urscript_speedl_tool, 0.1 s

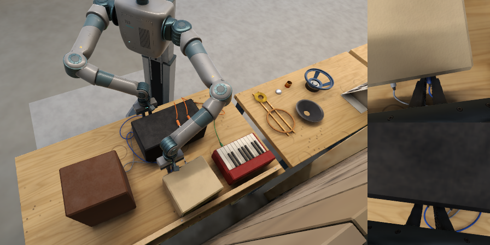R -135 1116 706, 6 99 -13, -88 0 -47, 25. L 16 1118 396, 5 99 -10, -87 0 -49, 13. Base. Camera 1168, 6 84 54, 100 -8 0

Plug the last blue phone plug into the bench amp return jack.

speedl(in_tool([0.003, 0.001, 0.006, 0.00, 0.00, 0.00]), a=5) # right
rq_move(255) # right
speedl(in_tool([0.000, 0.000, 0.000, 0.00, 0.00, 0.00]), a=5) # left
rq_move(255) # left
set_base([0.000, 0.000, 0.00])
